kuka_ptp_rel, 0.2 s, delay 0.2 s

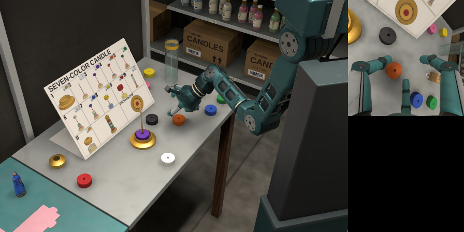R joints -16 11 88 41 -82 49, 519 214 78, 59 26 -76, 61 -76 21, 72, tips 0 -44 152, 38 22 152, -39 23 153. Torso joints 812. Base. Camera -740 526 1114, 74 -18 -64, -22 -98 1

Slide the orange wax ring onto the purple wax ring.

PTP_REL {A1 -0.01, A2 0.02, A3 -0.35, A4 0.04, A5 0.25, A6 -0.22}
GRIP(72.4)
